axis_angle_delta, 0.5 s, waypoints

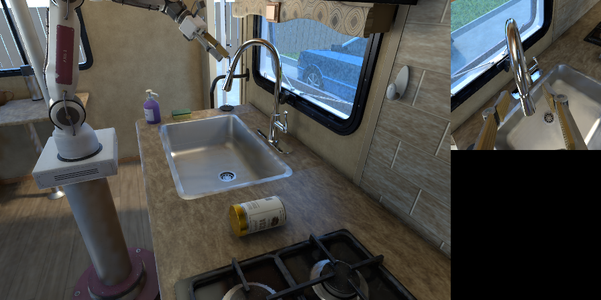R 616 -44 519, 59 -46 -66, -61 -79 1, 66. Camera 272 -1088 713, 28 82 -49, 94 -33 -2

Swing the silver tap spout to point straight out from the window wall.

position: 2.3 -0.4 2.0; rotation: -0.53 -0.81 -0.25 5.1
